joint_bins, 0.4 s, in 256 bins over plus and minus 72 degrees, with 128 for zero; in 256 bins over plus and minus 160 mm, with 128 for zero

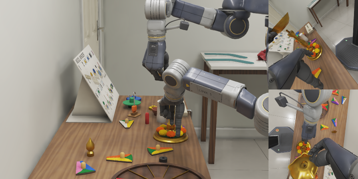R joints 3 106 -94 74 108 -95 21, 408 14 1024, -42 -51 -75, 48 57 -66, 0, tips 14 38 124, 24 50 125, 6 50 125, -10 43 56, -22 42 51. L joints 53 56 -83 101 87 -81 -56, 391 107 867, 0 1 -100, 14 99 1, 96, tips 15 12 123, 24 -106 124, 6 -106 125, -10 -40 66, -22 -39 60. Torso joints 555. Base. Camera 716 1360 1330, -14 -96 -25, -99 14 0

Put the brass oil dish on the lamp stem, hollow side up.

128 127 127 129 127 130 128 1 128 128 128 128 128 128 128 128 128 128 128 128 128 128 128 128 128 128 128 128 128 128 255 128 128 128 128 128 128 128 128 128 128 128 128 128 128 128 128 128 128 128
